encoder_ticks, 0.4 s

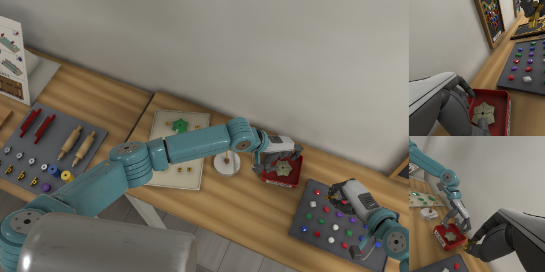R joints 69 75 -86 108 121 -21 -33, 461 -248 1051, 11 41 -91, 75 56 34, 0, tips 17 38 124, 17 55 125, 6 45 63. L joints 58 1 -67 56 56 -46 16, 536 -98 935, -16 -25 -96, -81 59 -2, 30, tips 15 -16 107, 16 -78 108, 7 -44 68. Torso joints 416. Base. Camera 68 -161 2038, 37 25 -89, 45 -89 -7
2834,2903,1065,3279,3420,1813,1672,0,17,38,124,17,55,125,6,45,63,2709,2055,1290,2684,2684,1524,2226,30,15,-16,107,16,-78,108,7,-44,68,416,0,0,2048

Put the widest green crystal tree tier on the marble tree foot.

2836,2904,1065,3280,3418,1813,1675,1,18,46,121,18,47,122,6,45,62,2780,2152,1315,2876,2711,1390,2316,30,16,-15,107,16,-77,108,7,-44,73,415,0,0,2048
